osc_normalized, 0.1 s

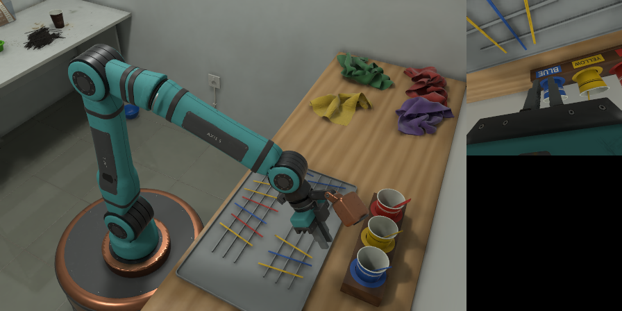R 675 303 103, 54 19 -82, -33 94 -1, 16. Camera 1030 -277 977, -59 46 -67, 61 79 0

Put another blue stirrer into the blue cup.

[-0.025, -0.066, -0.083, -0.033, 0.059, 0.072, 0.71]
